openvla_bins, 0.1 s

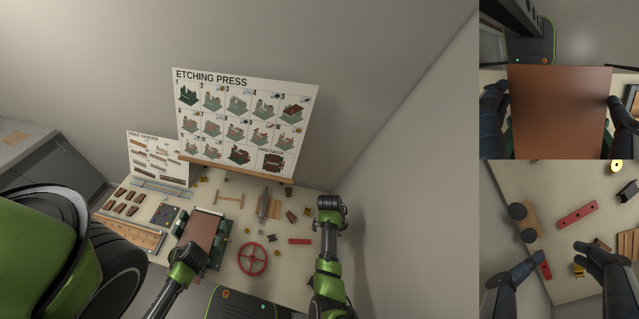R 388 333 827, -8 61 79, -90 -38 21, 43, tips 0 -30 145, 12 30 147, -12 30 146. L -225 453 748, -3 69 72, -95 -25 21, 126, tips 0 81 141, 12 -80 143, -12 -79 143. Base. Camera 1835, 0 -64 -77

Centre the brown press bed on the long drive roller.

128 128 128 128 128 128 87 128 128 128 128 128 128 128 128 128 129 125 131 128 128 128 255 128 128 128 128 128 128 128 128 128 128 128 128
